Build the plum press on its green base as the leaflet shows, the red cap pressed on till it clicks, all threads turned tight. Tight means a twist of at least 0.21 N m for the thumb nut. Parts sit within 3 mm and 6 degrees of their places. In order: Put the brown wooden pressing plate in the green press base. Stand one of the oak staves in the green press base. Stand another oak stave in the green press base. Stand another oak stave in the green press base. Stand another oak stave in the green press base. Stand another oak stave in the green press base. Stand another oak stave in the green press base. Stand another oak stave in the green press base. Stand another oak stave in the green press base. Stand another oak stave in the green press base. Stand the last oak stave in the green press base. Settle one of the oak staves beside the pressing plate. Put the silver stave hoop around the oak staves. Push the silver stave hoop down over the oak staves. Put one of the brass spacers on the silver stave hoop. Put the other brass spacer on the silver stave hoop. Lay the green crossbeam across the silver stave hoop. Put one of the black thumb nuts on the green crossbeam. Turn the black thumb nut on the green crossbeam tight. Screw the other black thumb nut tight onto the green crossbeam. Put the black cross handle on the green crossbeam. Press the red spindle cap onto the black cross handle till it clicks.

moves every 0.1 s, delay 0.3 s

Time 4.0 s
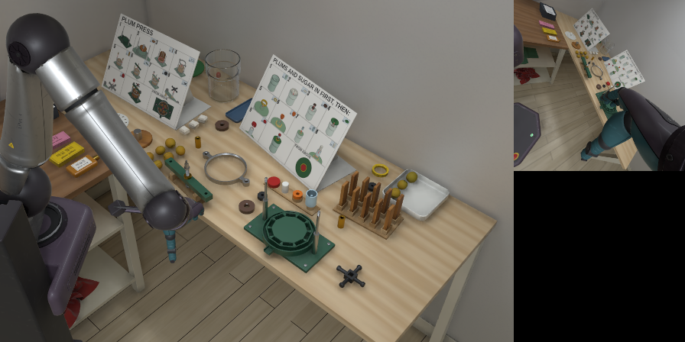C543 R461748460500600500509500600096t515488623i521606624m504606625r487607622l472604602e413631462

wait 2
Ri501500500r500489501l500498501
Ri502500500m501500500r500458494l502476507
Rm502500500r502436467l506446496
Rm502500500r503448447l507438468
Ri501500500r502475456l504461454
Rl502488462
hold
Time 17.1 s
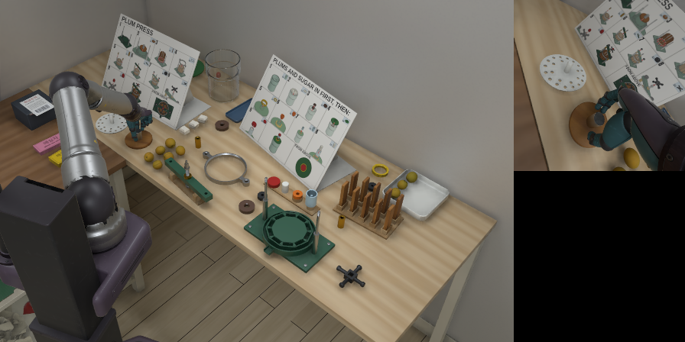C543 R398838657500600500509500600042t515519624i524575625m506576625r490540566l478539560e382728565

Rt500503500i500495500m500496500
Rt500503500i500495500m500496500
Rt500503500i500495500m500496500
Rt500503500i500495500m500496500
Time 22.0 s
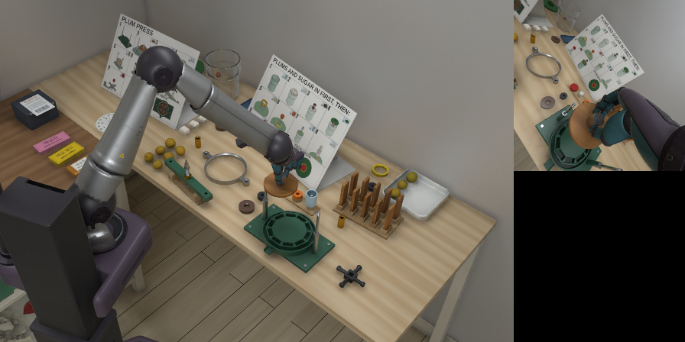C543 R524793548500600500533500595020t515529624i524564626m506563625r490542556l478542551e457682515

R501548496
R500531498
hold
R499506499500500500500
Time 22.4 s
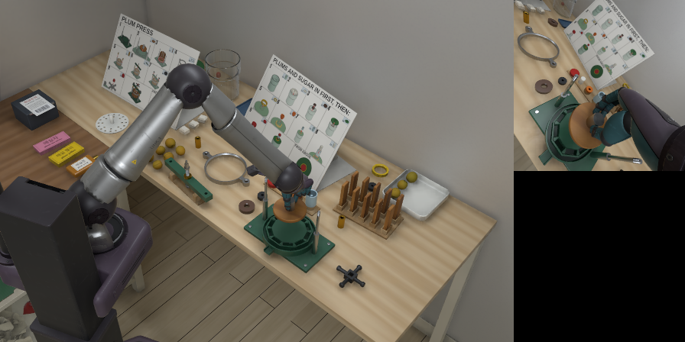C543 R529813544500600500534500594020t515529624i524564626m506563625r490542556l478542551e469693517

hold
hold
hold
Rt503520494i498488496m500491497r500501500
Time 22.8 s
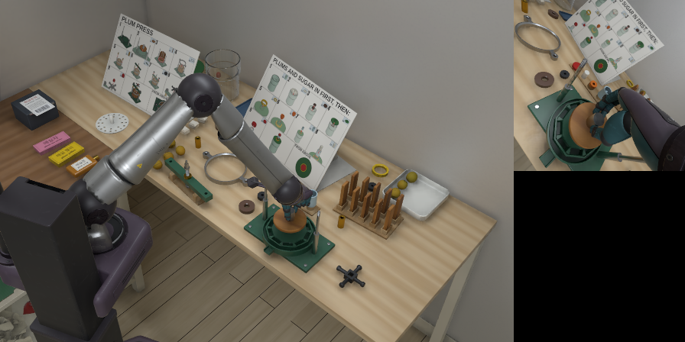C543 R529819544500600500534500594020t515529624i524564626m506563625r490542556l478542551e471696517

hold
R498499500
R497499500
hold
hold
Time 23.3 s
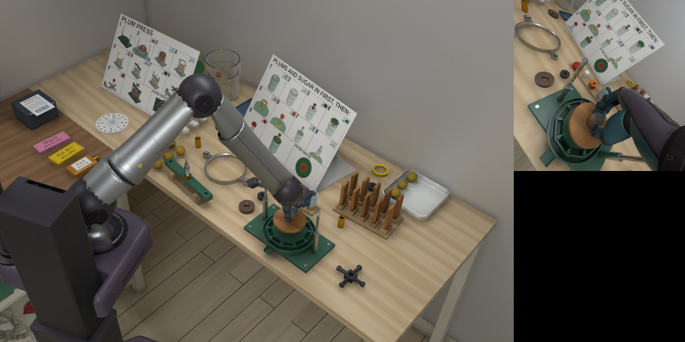C543 R529819544500600500534500594020t516528624i524564626m506563625r490543556l478542551e471696517

hold
hold
R500505500501500500500
R501512501502500500500
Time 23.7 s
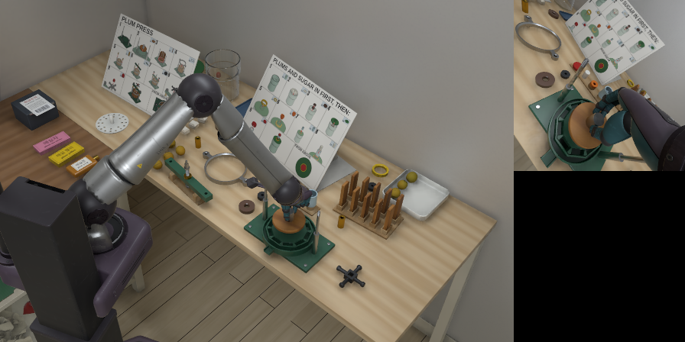C543 R528819544500600500535500594020t516528624i524564626m506563625r490543556l478542551e471696517

R501519501
R501523500
R500520500
R499515499
R499508500
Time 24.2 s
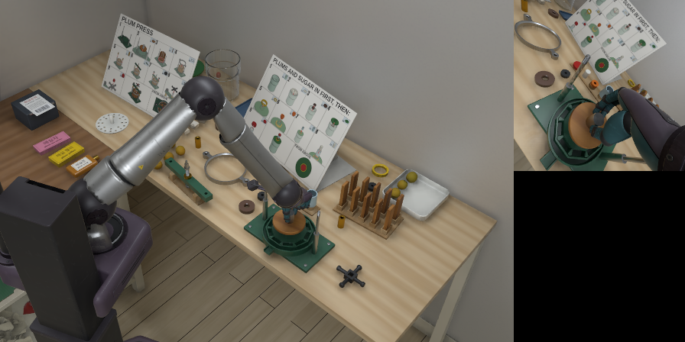C543 R529823545500600501535499594020t516528624i524564626m506563625r490543556l478542551e474700516

hold
hold
hold
hold
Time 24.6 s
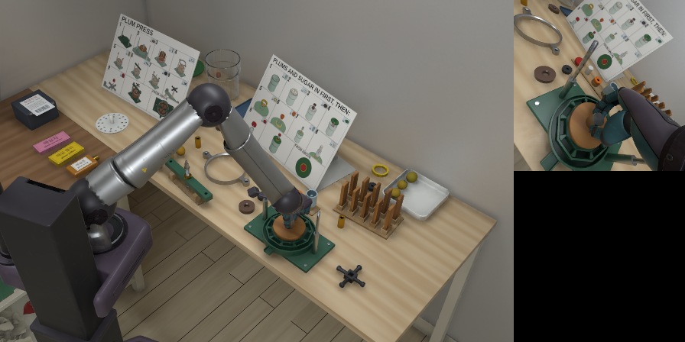C543 R529828545500600502535499594020t516528624i524564626m506563625r490543556l478542551e476703516

R499499499t501511497i499494498m500496498
Rt499500500i500499500m500499500
Rt500498500i500502500m500502500
Rt500496500i500504500m500504500
Rt500493500i500508500m500509500r500499502l500499501
Ri500508500m500509500r501497503l501497503
Rt500497500i500504500m500505500r500498506l500499504
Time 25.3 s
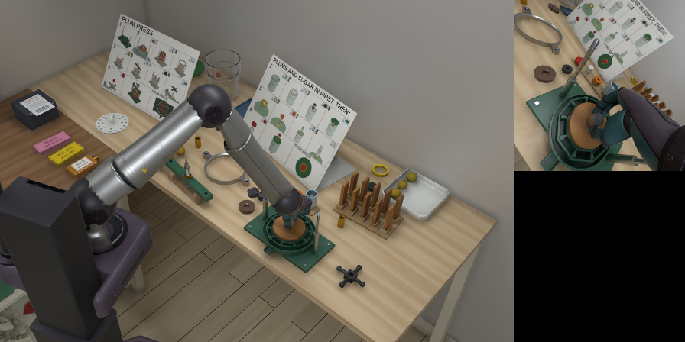C543 R529828545500600502535499594024t515526624i524565626m506564625r490543556l478542551e476703516

Rr500499504l501499503
R498492500r500500503l501499505
R498478500r500500502l501499504
R499472499r500500502l500500504
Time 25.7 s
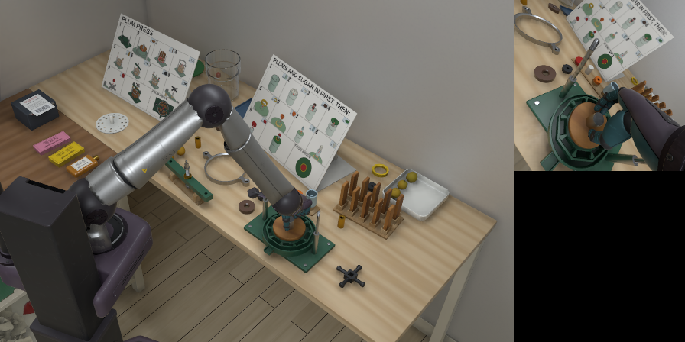C543 R529828545500600502535499594037t515521624i524573626m506573625r490540561l478540554e476703516

R499477499r500500502l500500502
Rr500500502
Rr500500502
Rr500500502
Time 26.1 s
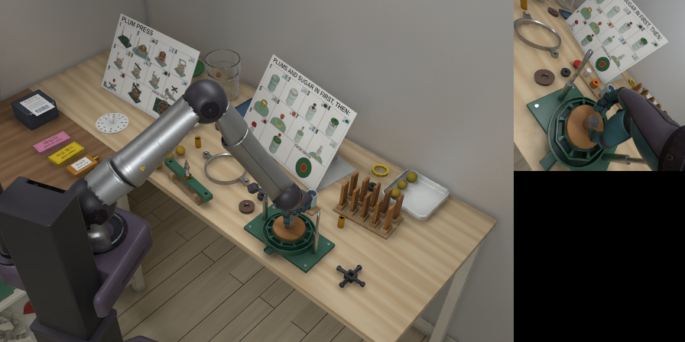C543 R529822545500600502535498594037t515521624i524572626m506573625r490540563l478539559e473698516

hold
hold
R496477501500496500500t500505500i500494500m500495500
R493456502500492500500e478475501
R485439505500487500500i500494500m500495500
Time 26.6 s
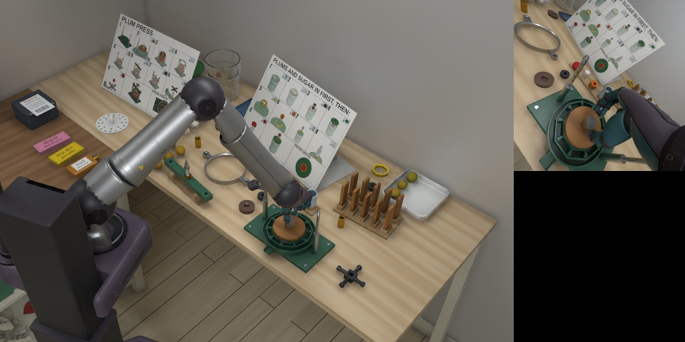C543 R529821545500600502535499594037t515521624i524572626m506573625r490540566l479539559e473698516

R475436508500483500500t500504500i500495500m500495500
R465441512500480500500t500504500m500496500
R458450515500477500500
R451461518500476501500i499498499
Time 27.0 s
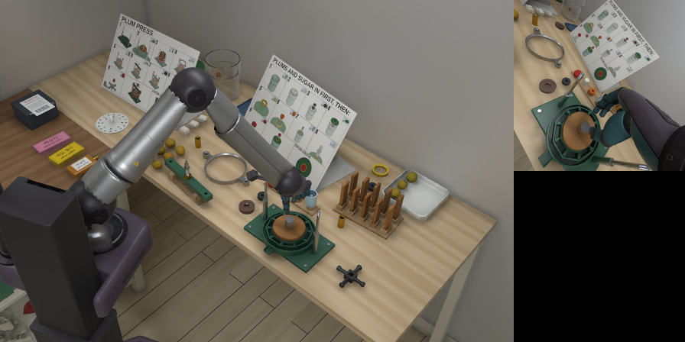C543 R526806546500600502524498597025t515526624i524566626m506567625r490540566l479539559e465689515

R447471520500475501500t500510497i499495498m500495498r500500498l500500499
R444480522500474501500t500502499i500499499m500499499r499500500l501500500
R443487522500474500500t500507498i500497499m500497499r500500498l500500499e475486503
R441491522500474500500t501509498i499496499m500496499r500500497l501500497e477489505
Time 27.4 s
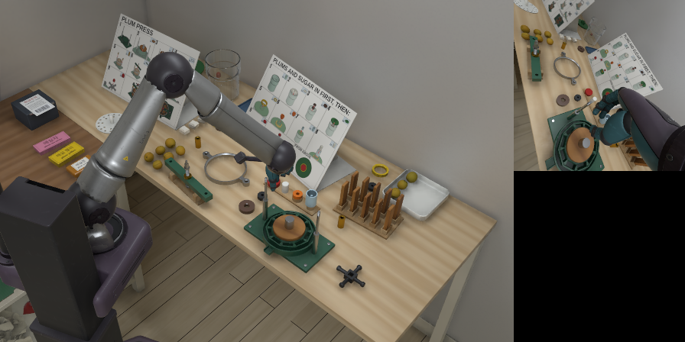C543 R512792552500600502499498600017t516531624i523562625m506563625r490540566l479539559e454679514

R440494522500474500500t501511497i499494499m500495498
R440495523500474501500t499494502i500504501m500503501r500500502l500500502
R440495523500475501500r500500502l500500502
R440496523500475501500t499489503r500500502
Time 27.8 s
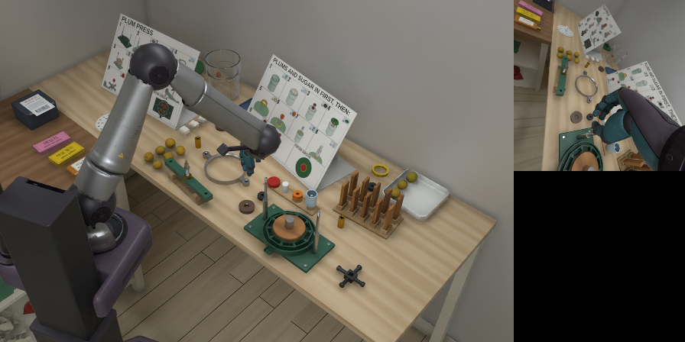C543 R494789559499600501471499596002t516541621i523557623m506558623r490540563l479539556e447675515

R442496521500476500500r500500501l500500501
R457497515500482500500
Rr500500501
hold
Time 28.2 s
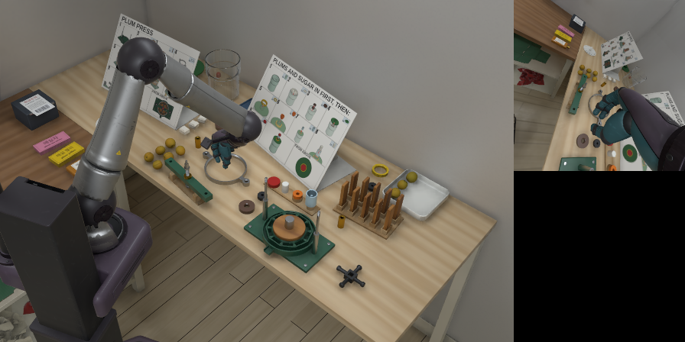C543 R475788566499600501446499584017t515531624i523563625m506563625r490540565l479539559e441673516

hold
hold
hold
hold
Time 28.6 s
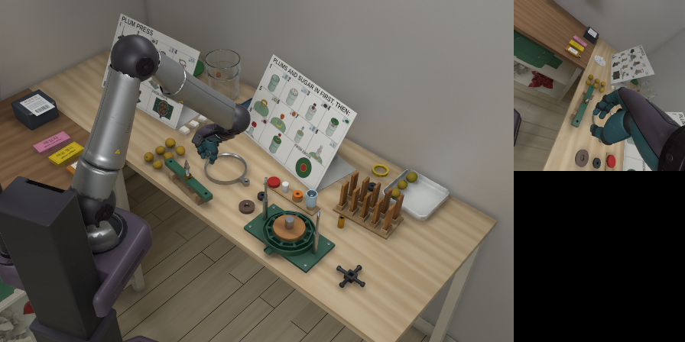C543 R469787568499600501439499579018t515530624i523563625m506563625r490540566l478539559e439672516

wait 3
B501498497
B504492490
R501500499 B508484478
B512474466
B515466455
B518458446
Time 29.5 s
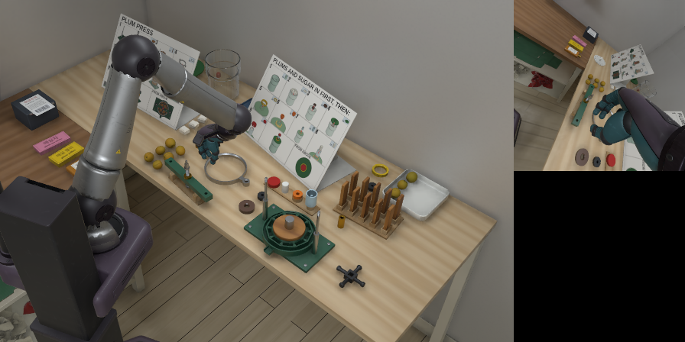C543 R473787567499600501440499580018t515530624i523563625m506563625r490540566l478539559e444672515

B521452437
B523447430
B524444425
B524441422
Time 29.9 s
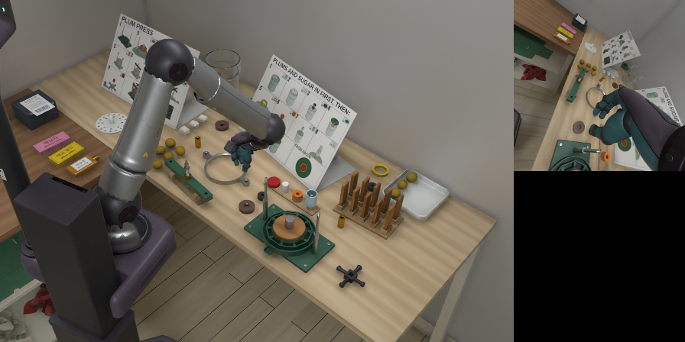C543 R503787557499600501452499588018t515530624i523563625m506563625r490540566l478539559e469672509

B525440421
B525440421
B524442424
B523445428
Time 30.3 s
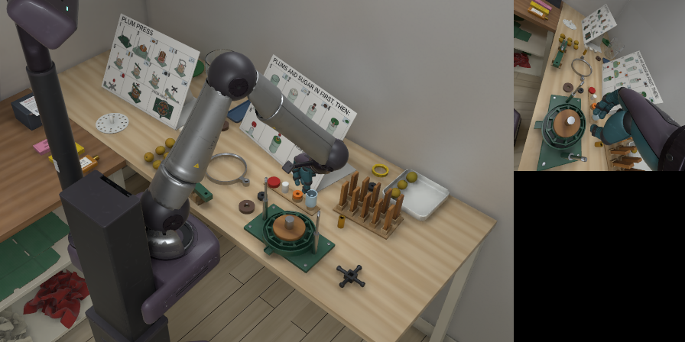C543 R546787533499600501473499596018t515530624i523563625m506563625r490540566l478539559e503672493

B521449433
B519455440
B517462450
B514470460
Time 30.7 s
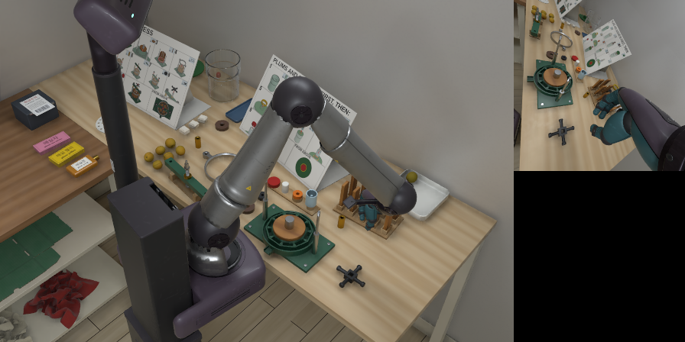C543 R583787499499600501495498600018t515530624i523563625m506563625r490540566l478539559e531672471

B510479471
B506488483
hold
hold
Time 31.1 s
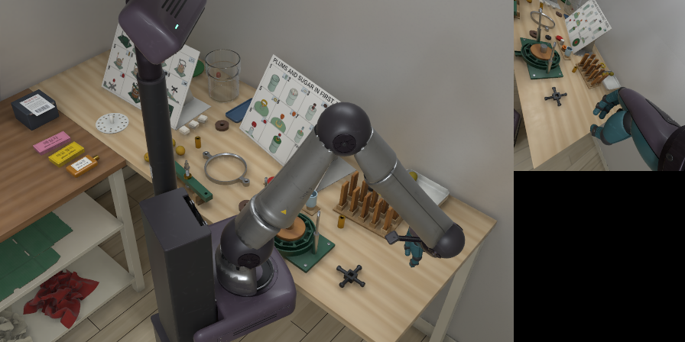C543 R603787474499600502509498600018t515530624i523563625m506563625r490540566l478539559e545672456

hold
hold
hold
R500506522500492500500
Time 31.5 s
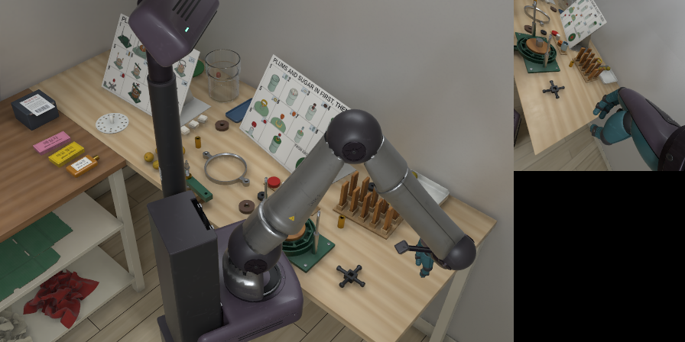C543 R604787471499600502511498599018t515530624i523563625m506563625r490540566l478539559e546672454

R499511544500484500500
R499517563500477500500
R499519570500475500500
R499519572500474499500
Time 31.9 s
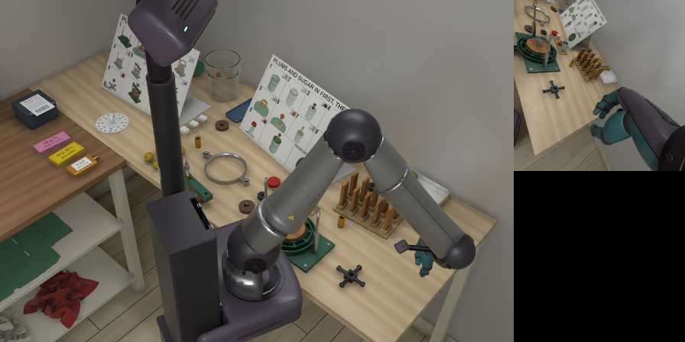C543 R604788474499600502508498600018t515530624i523563625m506563625r490540566l478539559e548673456

R499519573500474499500
R499519573500473499500e523526536
R499519573500473499500e523529539
R499519573500473499500e522532541
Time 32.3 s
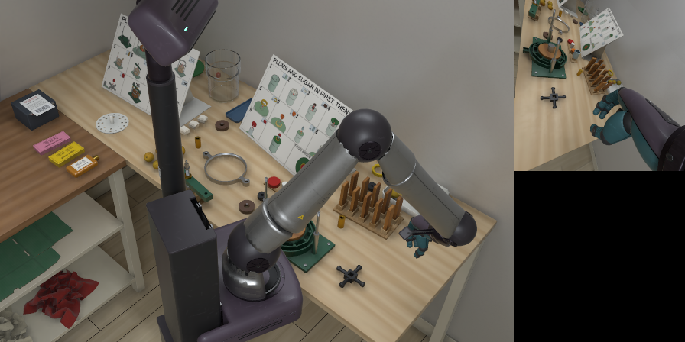C543 R605794495499600501481499598018t515530624i523563625m506563625r490540566l478539559e556679464

R498519572500474500500e520535542
R498519572500474500500
R498520572500474499500
R499520572500474499500
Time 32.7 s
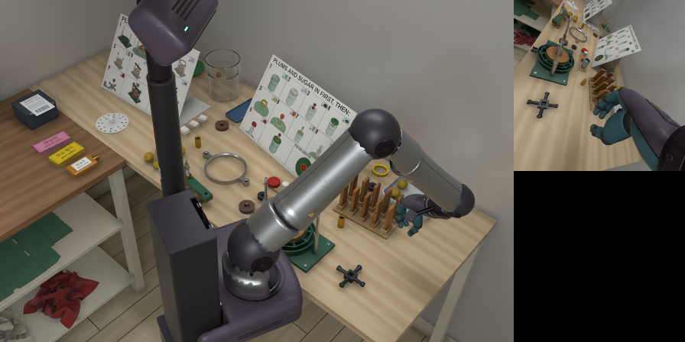C543 R605800518499600500453500588018t515530624i523563625m506563625r490540566l478539559e563689476

R499520569501475499500
R499521550501482500500
R499520528
R499515510
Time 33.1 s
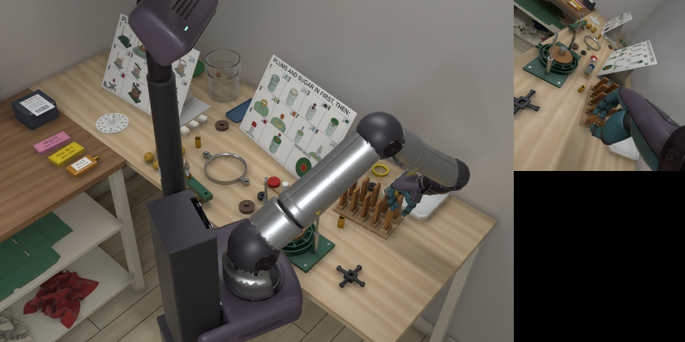C543 R604806538500600500433500574018t515530624i523563625m506563625r490540566l478539559e567699486

hold
R500503499500499499500
hold
hold
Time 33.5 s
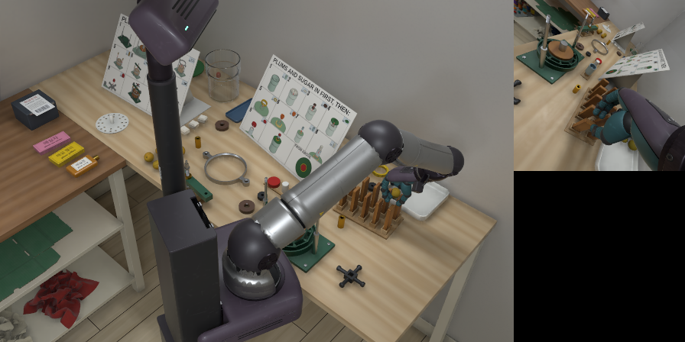C543 R604813551499600500422500563018t515530624i523563625m506563625r490540566l478539559e570711495

hold
R499499499
hold
hold
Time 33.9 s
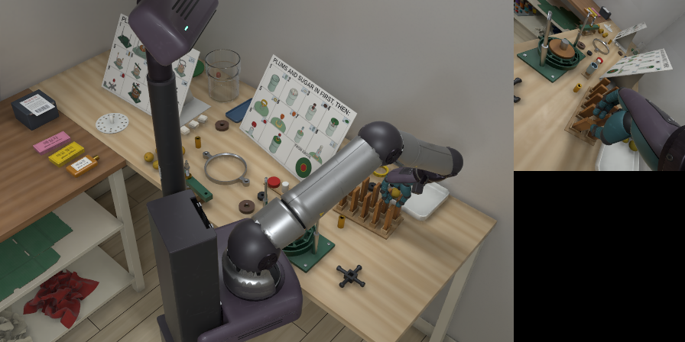C543 R604813551500600500421500562018t515530624i523563625m506563625r490540566l478539559e570711495

R499498499
hold
hold
R499499498
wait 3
R500509498501501500500
R500519497501502500500
R500522497e505514504
R500518497
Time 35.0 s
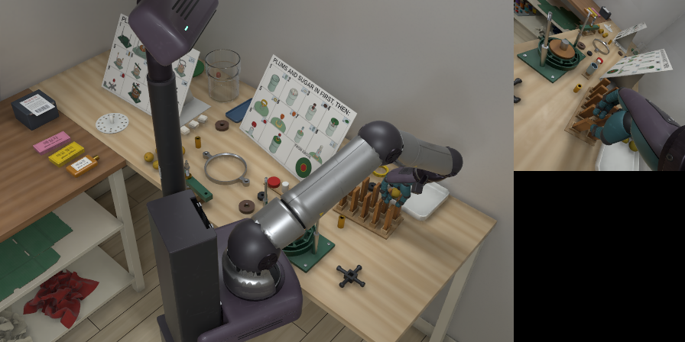C543 R604813551500600500421500562018t515530624i523563625m506563625r490540566l478539559e570711495

R500510498
hold
hold
R499500499
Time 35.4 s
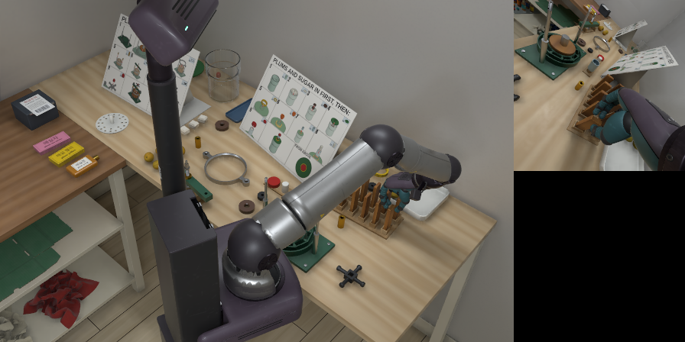C543 R604819551500600500423500563018t515530624i523563625m506563625r490540566l478539559e571714496

hold
hold
Rt500503501i498498500m499497500
hold
Rt500504500i499498500m499497500
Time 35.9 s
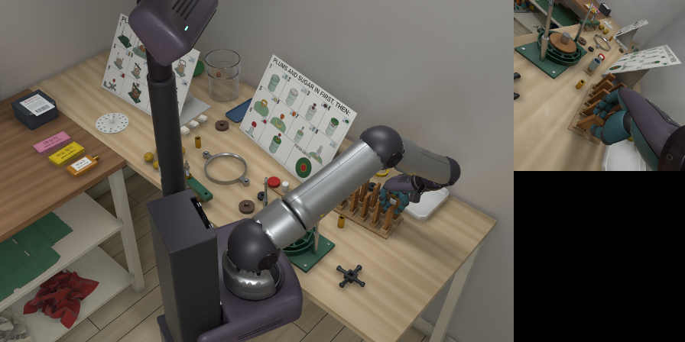C543 R604820551500600500423500563018t515530624i523563625m506563625r490540566l478539559e571715496

Rt500506499i500498500m499496499
Ri500498500
Ri500498500m499496499
Rt500504500i500498500
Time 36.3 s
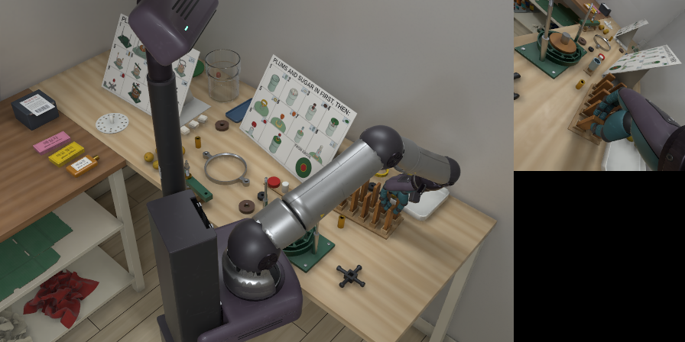C543 R604820551500600500423500563012t515534625i522561625m505560625r490540566l478539559e571715496

Rt500505499i500498500m500496499
Rt500506499i499498500m500496499
Rt500507499
Rt500508498i499497500m501495498
Ri500496499
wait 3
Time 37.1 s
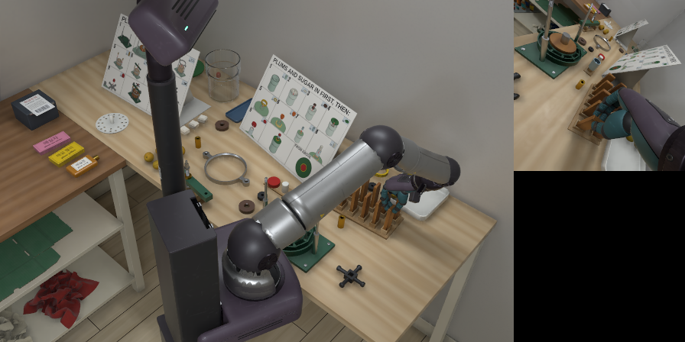C543 R604820551500600501423500563006t515537625i521559626m504558625r490540566l478539559e571714496

hold
R500500499
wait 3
R500485498500501500500
R499469498500502500500
R498450499500506499500
R496439499500510498500
